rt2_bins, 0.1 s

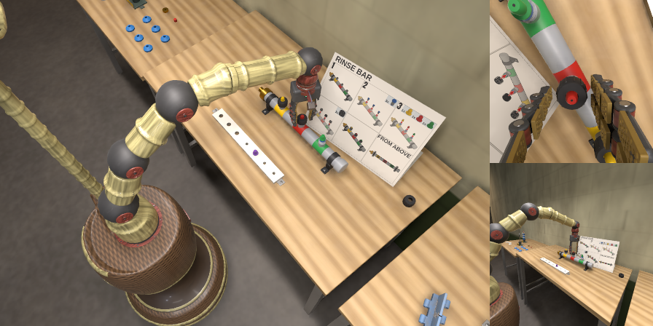R 729 -93 119, 0 0 -100, -90 43 0, 50. Base. Camera 163 -658 1208, 23 43 -87, 81 -58 -7

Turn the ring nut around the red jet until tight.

0 128 128 128 128 128 171 158 128 128 128
